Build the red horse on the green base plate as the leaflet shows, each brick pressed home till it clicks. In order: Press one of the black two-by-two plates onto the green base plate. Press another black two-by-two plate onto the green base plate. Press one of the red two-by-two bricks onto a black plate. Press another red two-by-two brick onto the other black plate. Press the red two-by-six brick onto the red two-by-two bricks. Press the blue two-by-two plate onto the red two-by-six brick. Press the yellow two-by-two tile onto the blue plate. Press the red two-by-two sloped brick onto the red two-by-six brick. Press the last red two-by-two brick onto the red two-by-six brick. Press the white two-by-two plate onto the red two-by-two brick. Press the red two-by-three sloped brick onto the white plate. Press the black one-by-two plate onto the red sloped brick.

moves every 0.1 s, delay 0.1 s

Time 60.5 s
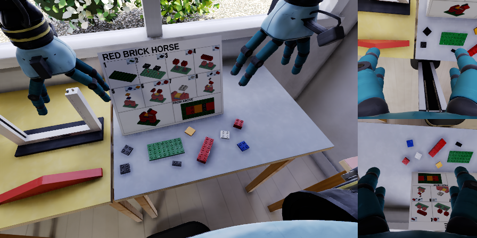C553 R547559331500600500404500471111t519434631i519566631m481566631r481434631e600505276 L440569320500600500596500529111t519566631i519434631m481434631r481566631e391527263 E483553

R500499499 L500500499
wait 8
L500500498500501500500t500499500i500501500m500501500r500499500
L501505496500505500500t500488500i500512500m500512500r500488500
L502512494500509500500
L502520493500515500500t500489500i500511500m500511500r500489500
L502525492500519500500t500489500i500511500m500511500r500489500
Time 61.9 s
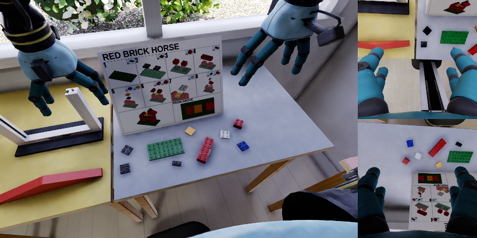C553 R547559331500600500404500471111t519434631i519566631m481566631r481434631e600505276 L441571319500600500597500524098t519557631i519442632m481442632r481558632e391528263 E483553

L503528492500522500500t500489498i500511500m500511500r500489500
L504528492500523500500t500489493i500511495m500511495r500489495
L503528492500523500500t500487485i500511489m500511489r500489489
R500500498 L503528492500523499500t500485483i500515483m500515483r500484483
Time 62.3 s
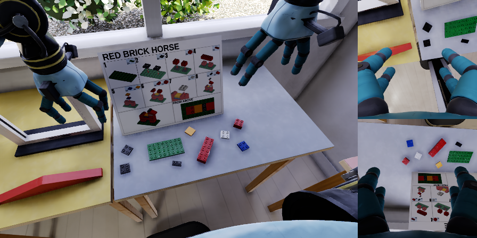C553 R547559331500600500404500471111t519434631i519566631m481566631r481434631e600505276 L442581317500600500600500499072t519543629i519455631m481455631r481546631e389533263 E483553

L503528491500523499500t500487486i500514484m500514484r500485484
L503528491500523499500t500494494i500511488m500511488
L503528491500522500500t500497498i500505495m500505495r500496495
L504528492500522500500t500498499i500503499m500503499r500498499
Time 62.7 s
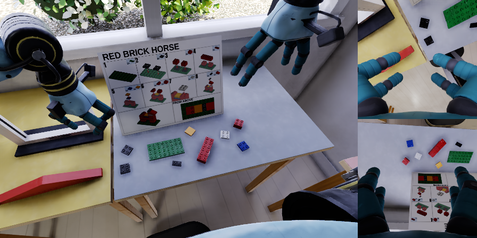C553 R547559331500600500404500471111t519434631i519566631m481566631r481434631e601505276 L443591314500600500596500471040t519528612i519471614m481471614r481529614e387538262 E483553

L504528492501522500500t500493496i500510496m500510496r500490496e498510500
L504528492500523500500t500498499i500504498m500504498r500496498e498509500
L503528492500523500500t500502500i500499499m500499499r500501499
L503528491500523500500t500504502
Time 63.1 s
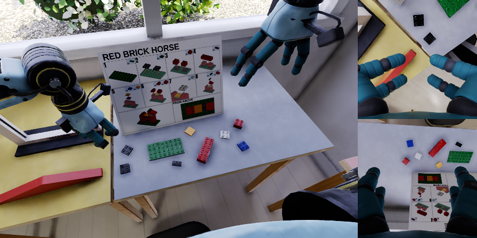C553 R547559331500600500404500471111t519434631i519566631m481566631r481434631e601505276 L444601312500600500584500446029t519523609i519478610m481478610r481522611e386542262 E483553

L503528491500523499500i500496501m500496501
L503528492500522499500
L503528492500522499500
L503528492501522500500
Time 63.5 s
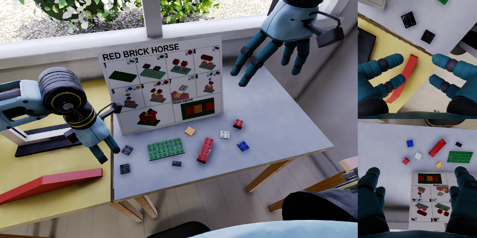C553 R547559331500600500404500471111t519434631i519566631m481566631r481434631e601505276 L445611309500600499566500425037t519527611i519474611m481474611r481526611e386546263 E483553

L504527492501522500500
L504526492500522500500
L503524493500520500500
L502521494500517500500
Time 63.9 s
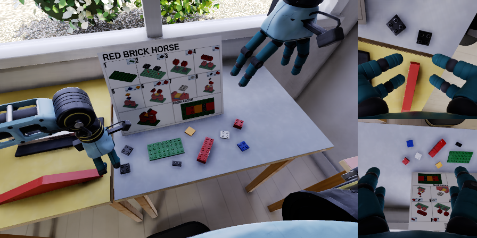C553 R547559331500600500404500471111t519434631i519566631m481566631r481434631e601505276 L447621307500600500543500410037t519527611i519473611m481473611r481527611e386550263 E483553

L501518496501511500500
L500515497500506500500
L500509498
hold
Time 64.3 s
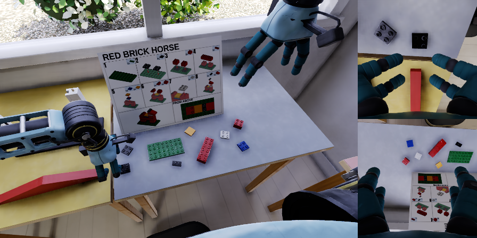C553 R547559331500600500404500471111t519434631i519566631m481566631r481434631e601505276 L447628306500600500528500404037t519527611i519473611m481473611r481527611e387553264 E483553

hold
hold
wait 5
L500507498
L501515498
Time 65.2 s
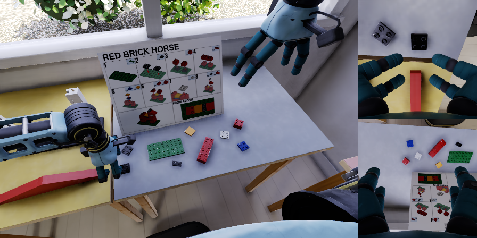C553 R547559331500600500404500471111t519434631i519566631m481566631r481434631e601505276 L447629306500600500527500404037t519527611i519473611m481473611r481527611e387554264 E483553

L502521497
L503523497e504509504
L503521497501501499500e503506503
L501519498
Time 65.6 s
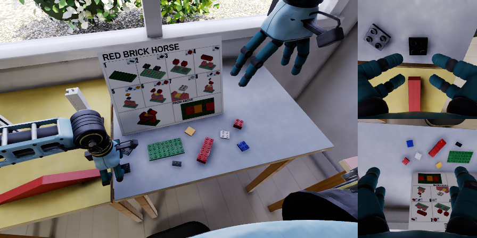C553 R547559331500600500404500471111t519434631i519566631m481566631r481434631e601505276 L448636305500600499527499404037t519527611i519473611m481473611r481527611e388557265 E483553

L500515499
L500512499
L500507499
L500503499
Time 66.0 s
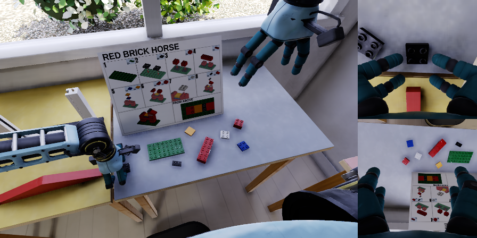C553 R547559331500600500404500471111t519434631i519566631m481566631r481434631e600505276 L448642305500600500527500404037t519527611i519473611m481473611r481527611e389559266 E483553

hold
hold
Lt500496498i500504498m500504498r500496498
Lt500490498i500510498m500510498r500490498
hold
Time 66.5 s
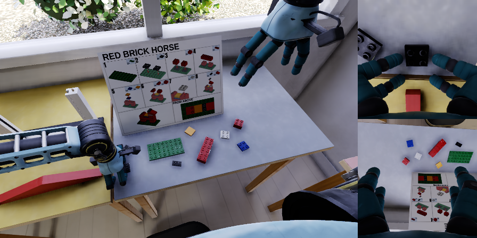C553 R547559331500600500404500471111t519434631i519566631m481566631r481434631e600505276 L448643305500600500527500404036t519526611i519474611m481474611r481526611e389559266 E483553

Lt500494499i500506499m500506499r500494499
Lt500494499i500506499m500506499r500494499
Lt500498498i500503498m500503498r500497498
Lt500493495i500510493m500509494r500491494
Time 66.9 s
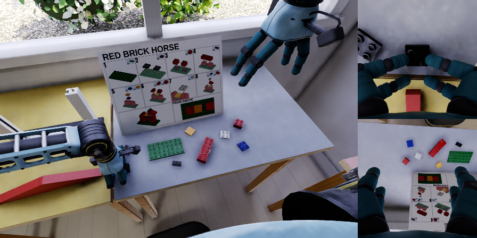C553 R547559331500600500404500471111t519434631i519566631m481566631r481434631e600505276 L448642305500600500527500404020t519518610i519482610m481483609r481517609e389559266 E483553

Lt500490492i500517488m500513490r500487490
Lt500488491i500519485m500514489r500487489
Lt500487491i500520485m500510494r500491494
L500499499m500505498r500495498
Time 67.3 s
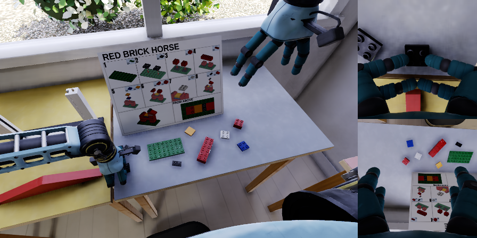C553 R547559331500600500404500471111t519434631i519566631m481566631r481434631e600505276 L448642305500600500527500404019t519517609i519481610m481494602r481506601e389559266 E483553

Lm500504499r500496499
L500497499
L502491500
L505485503
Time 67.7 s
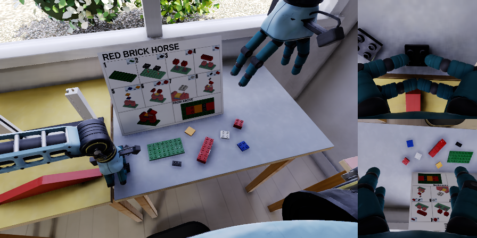C553 R547559331500600500404500471111t519434631i519566631m481566631r481434631e600505276 L448642305500600500527500404019t519517609i519481610m481494603r481506603e389559265 E483553

L517482510
L529483517500501500500
L541483525500502500500
L547482530
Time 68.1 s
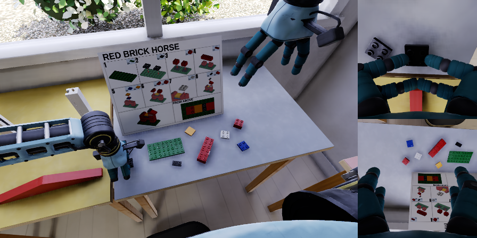C553 R547559331500600500404500471111t519434631i519566631m481566631r481434631e601505276 L454637308500600500526500404019t519517609i519481610m481494603r481506603e392557269 E483553

L547482529500502500500t500488492
L542485525
L530495517
L518505511501501499500
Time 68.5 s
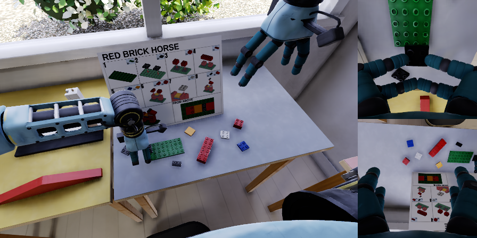C553 R547559331500600500404500471111t519434631i519566631m481566631r481434631e600505276 L469631318500600499524499403019t519517609i519481610m481494603r481506603e406557280 E483553

L508508505
hold
hold
hold
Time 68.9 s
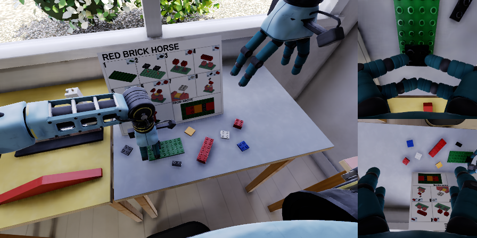C553 R547559331500600500404500471111t519434631i519566631m481566631r481434631e600505276 L474633321500600499523499403019t519517609i519481610m481494603r481506603e411558282 E483553

L499506499503500500500
L499513499505500501500
L499516498
L499514499
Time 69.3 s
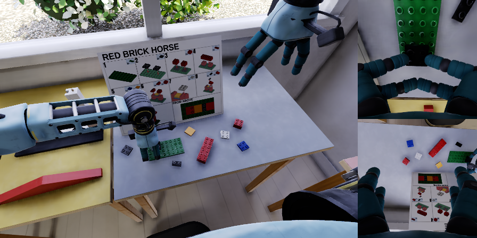C553 R547559331500600500404500471111t519434631i519566631m481566631r481434631e600505276 L474635321500600502523502403019t519517609i519481610m481494603r481506603e411559282 E483553

L499510499
L499507499
L500504499
L499503499
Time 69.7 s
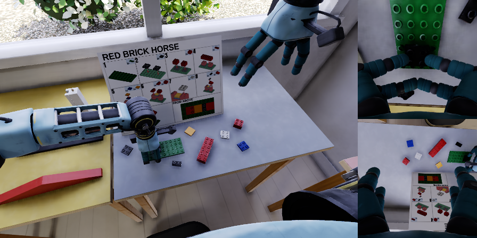C553 R547559331500600500404500471111t519434631i519566631m481566631r481434631e600505276 L474639321499600504523504403019t519517609i519481610m481494603r481506603e411561282 E483553

L499503499
L499503499t500488493i500520484
L499504499
L499505499
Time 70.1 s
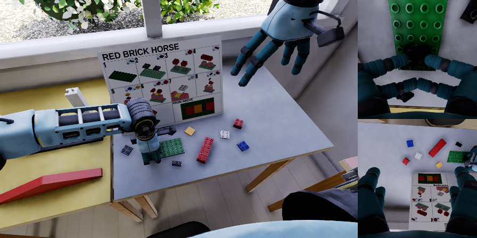C553 R547559331500600500404500471111t519434631i519566631m481566631r481434631e600505276 L474640321500600504523504403019t519517609i519481610m481494603r481506603e411561282 E483553

L499507499
L499508499
L499509499
L499509499
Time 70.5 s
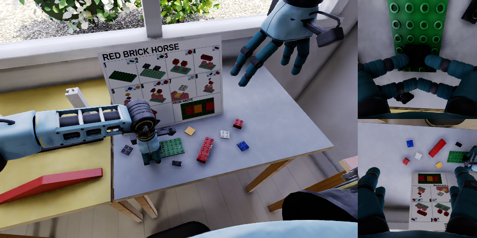C553 R547559331500600500404500471111t519434631i519566631m481566631r481434631e600505276 L474641322500600504523504403019t519517609i519481610m481494603r481506603e411562282 E483553

hold
Lt500487492i500520486r500495497
hold
hold
L499503499
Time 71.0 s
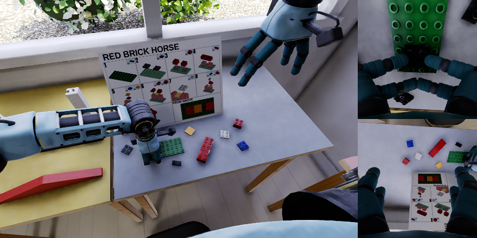C553 R547559331500600500404500471111t519434631i519566631m481566631r481434631e600505277 L474641322501600505523504403019t519517608i519481609m481494603r481506603e411562283 E483553

L499499499499499501500
L496498500499498501500
L492499500500496501500
L488499500500494501500
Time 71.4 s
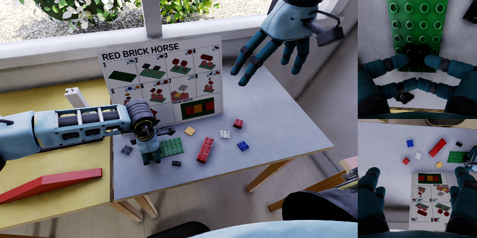C553 R547559331500600500404500471111t519434631i519566631m481566631r481434631e600505276 L473641322500600504525504403019t519517609i519481610m481494603r481506603e411562282 E483553

L486499500500494500500
L486499501500494500500
L488500501500495500500t500489492i500519486m500503497r500497497
L493500501t500489493m500503498r500497498
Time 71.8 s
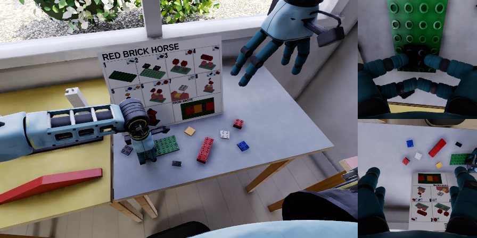C553 R547559331500600500404500471111t519434631i519566631m481566631r481434631e600505276 L469641322500600504531504405019t519516609i519481611m481494603r481506603e408562281 E483553

L496500500t500490493i500518487r500498498
Lm500502498
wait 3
R511500495 Lt500492495i500515491r500498499
R523501490 Lt500497498i500505497m500501499r500499499
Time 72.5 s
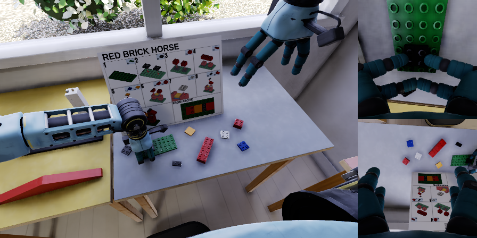C553 R547559331500600500404500471111t519434631i519566631m481566631r481434631e600505276 L468641323500600504533504406019t519516609i519481610m481494603r481506603e407561280 E483553

R538504484 L500498499t500501500i500499500m500499500r500501500
R548507481 L500496499500499500500t500503500i500496500m500497500r500503500
R554510478 L497490498500497500500t500506500i500494500m500495500r500505500
R555512477e525535463 L492484498500493500500t500510502i500491502m500484505r500516505
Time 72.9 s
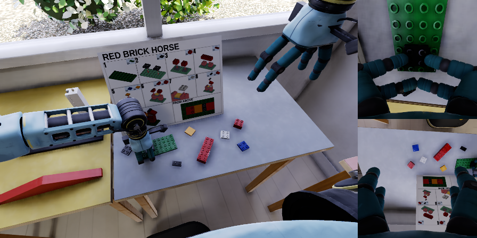C553 R558560327499600500404499471111t519434631i519566631m481566631r481434631e610514270 L468640322500600504533504406021t519517609i519480610m481493604r481507603e407561280 E483553

R553512477 L484483496499484500500i500495501m500484506r500516506
R550511478 L477486495499474499500t500505502m500486506r500514506
R545511480 L473490494498468499500m500492504r500508504
R538512483 L472492494498466499500
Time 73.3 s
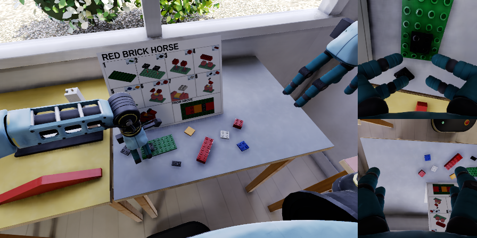C553 R577565320498600501404499471111t519434631i519566631m481566631r481434631e616523254 L463635322499600504549503413037t519526611i519473612m481478609r481522609e402559278 E483553

R527515489 L472492495498466499500r500502501
R516516493 L473493495499467499500
R507512496 L478499495499473500500m500499500
R502506497 L484506496499480500500e493499494
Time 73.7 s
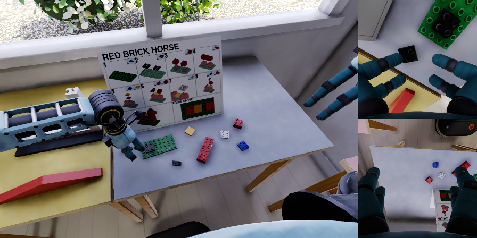C553 R588570316499600500404499471111t519434631i519566631m481566631r481434631e615524245 L453632320500600502580501440038t519527611i519473612m481474611r481526611e396558273 E483553

L491507497499489500500
hold
hold
hold
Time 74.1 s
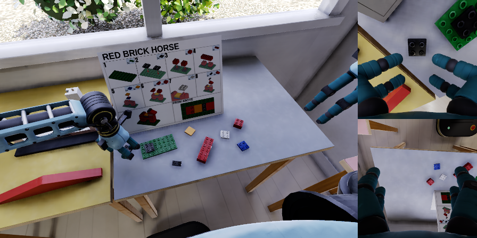C553 R589571315500600500404500471111t519434631i519566631m481566631r481434631e615524244 L450634319500600500590500456038t519527611i519473612m481473611r481526611e394557271 E483553

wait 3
R499499498
hold
hold
L499507499
L499514499499499500500
R499499499 L499518499
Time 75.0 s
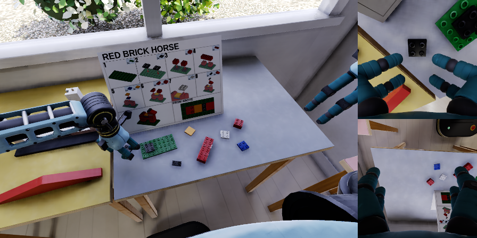C553 R589571315500600500404500471111t519434631i519566631m481566631r481434631e615523244 L449635319500600500590500456038t519527611i519473612m481473611r481526611e394558271 E483553

L500517499
L500514498
L500511498
L499507499
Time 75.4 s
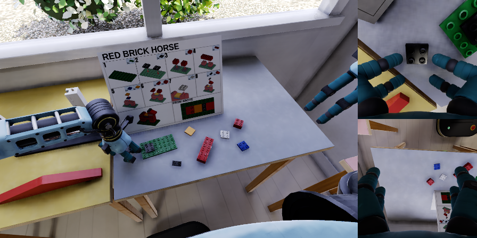C553 R588571315500600500404500471111t519434631i519566631m481566631r481434631e615523244 L450641319500600499590500456038t519527611i519473612m481473611r481526611e395561272 E483553

hold
hold
hold
Lt500496498i500503497m500504498r500496498
Lt500490498i500509497m500510498r500490498
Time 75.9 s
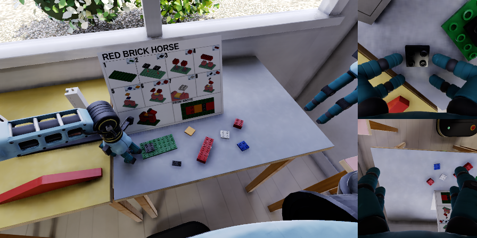C553 R588571315500600500404500471111t519434631i519566631m481566631r481434631e615523244 L449642319500600499590500456037t519527611i519473612m481473611r481526611e395562272 E483553

Lt500490498i500510498m500510498
Lt500494499i500511499m500506499r500494499
Lt500495500i500505500m500505500r500495500
Lt500499500i500500499m500501500r500499500
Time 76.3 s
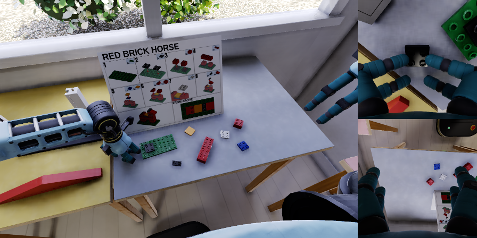C553 R588571315500600500404500471111t519434631i519566631m481566631r481434631e615523244 L449642319500600500590500456020t519518609i519482610m481482609r481517609e395562272 E483553

Lt500495496i500507495m500507496r500494496
Lt500491493i500514490m500512491r500489491
Lt500488491i500518486m500515488r500485488
Lm500511492r500489492
L500499499t500487491i500519486m500506497r500494497
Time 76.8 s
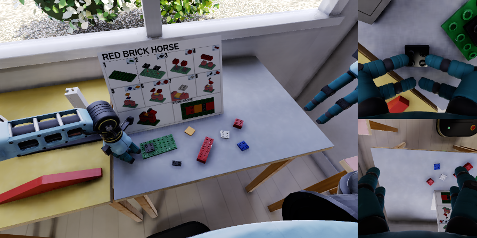C553 R588571315500600500404500471111t519434631i519566631m481566631r481434631e615523244 L449642319500600500590500456019t519517609i519481609m481493602r481507602e395562272 E483553

Lm500504499r500495499
L499497499
L499491499
L501485499500502500500
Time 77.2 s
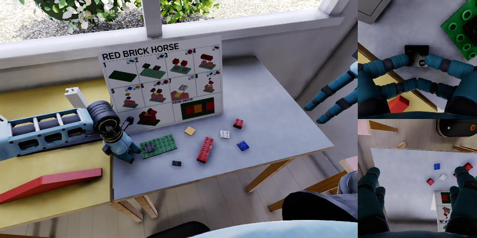C553 R588571315500600500404500471111t519434631i519566631m481566631r481434631e615523244 L450642319500600499590500456019t519517609i519481610m481494603r481505603e395561272 E483553

L509478502500509500500
L520475505500518500500
L535478509500527500500
L547485512500532500500
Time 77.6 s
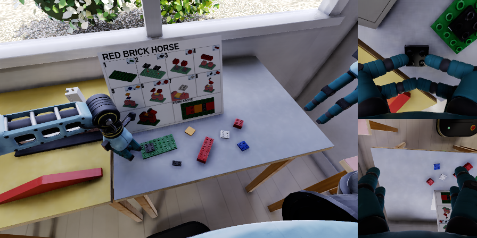C553 R589571315500600500404500471111t519434631i519566631m481566631r481434631e616523244 L452636320500600500585500448019t519517609i519481610m481494603r481505603e396559273 E483553

L553489514500534500500t500488492i500519486r500496497
L554492513500533499500
L549492512500530499500
L543495510501526499500
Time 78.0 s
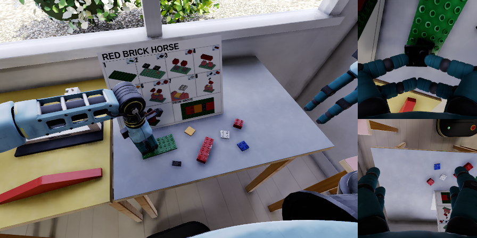C553 R588571315500600500404500471111t519434631i519566631m481566631r481434631e615523244 L470631325499600499559500419019t519517609i519481610m481494603r481505603e409558282 E483553

L530502507501519499500
R499499498 L518509504501512499500
L507509501501506499500m500504497
L502505500t500489493
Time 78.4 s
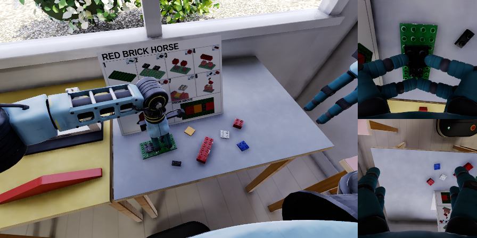C553 R588571315500600500404500471111t519434631i519566631m481566631r481434631e615523244 L482631328500600499536499407019t519517609i519481610m481494603r481505603e420559286 E483553

Lr500497497
hold
hold
L500506498501500501500
L500512498502501501500
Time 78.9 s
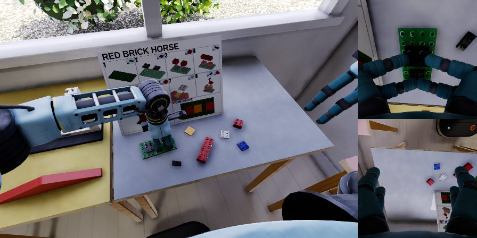C553 R588571315500600500404500471111t519434631i519566631m481566631r481434631e615523244 L483633328500600500534500406019t519517609i519481610m481494603r481506603e421560286 E483553

L500515498
L499514498
L499510498
L500506499
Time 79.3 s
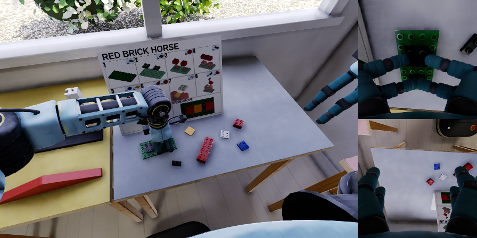C553 R588571315500600500404500471111t519434631i519566631m481566631r481434631e615523244 L483637328499600501533501406019t519517609i519481610m481494603r481506603e422562286 E483553

L500504499
L500503499
L499503499
L499503499
